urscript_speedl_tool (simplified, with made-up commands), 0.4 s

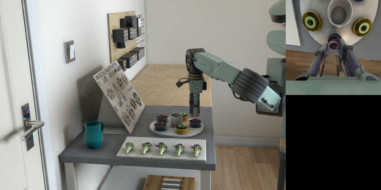R 217 461 1388, 0 100 -1, 4 1 100, 34. Base. Camera 545, -1 26 96, 100 3 0

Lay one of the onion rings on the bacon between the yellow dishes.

speedl(in_tool([-0.005, 0.012, 0.015, -0.02, 0.00, 0.00]), a=5)
rq_move(191)
set_base([0.000, 0.000, 0.000])
